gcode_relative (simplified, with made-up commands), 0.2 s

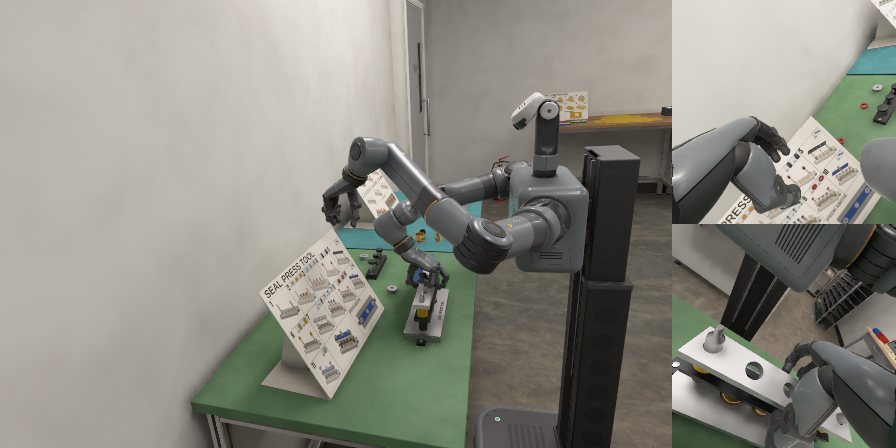R 373 160 95, 2 2 -100, -98 18 -1, 33, tips 17 12 111, 27 81 113, 6 43 69, -13 42 61. L 580 240 335, 0 0 -100, -92 39 0, 42, tips 17 -18 123, 26 -76 124, 6 -77 124, -13 -40 66. Base. Camera 262 1330 721, 28 -90 -33, -96 -27 -10

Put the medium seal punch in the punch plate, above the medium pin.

T1 G91 G1 X0.0 Y0.1 Z1.9 A0.0 B0.0 C0.0 S33.2
T1 M100 (middle) 0.0 0.3 1.7
T1 M100 (ring) 0.2 -0.9 3.6
T2 G91 G1 X0.0 Y0.0 Z0.0 A0.0 B0.0 C0.0 S42.6
